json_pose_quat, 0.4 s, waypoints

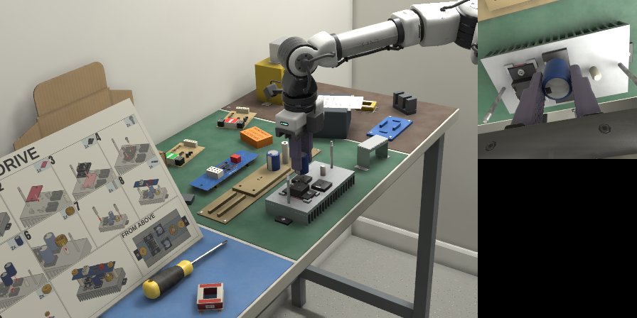R 665 186 83, 1 -1 -100, 40 -92 1, 28. Base. Camera -306 831 697, 79 -41 -46, -49 -87 -7
{"arm": {"position": [0.665, 0.186, 0.083], "rotation": [0.006, 0.979, 0.203, 0.002], "gripper": 0.028}, "base": [0.000, 0.000, 0.000]}

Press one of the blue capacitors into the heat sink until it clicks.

{"arm": {"position": [0.666, 0.186, 0.078], "gripper": 0.000}}
